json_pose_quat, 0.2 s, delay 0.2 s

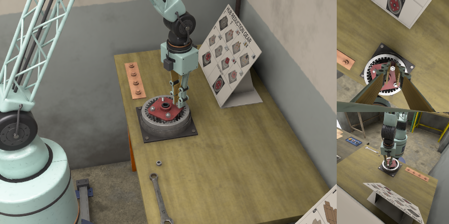R 206 -580 899, 0 0 -100, -89 -45 0, 17. Camera -1043 -289 1938, 74 -15 -65, -20 -98 -1
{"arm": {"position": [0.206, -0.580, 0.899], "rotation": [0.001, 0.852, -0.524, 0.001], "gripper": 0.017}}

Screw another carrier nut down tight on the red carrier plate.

{"arm": {"position": [0.204, -0.581, 0.898], "rotation": [0.000, 0.649, -0.761, 0.001], "gripper": 0.012}}
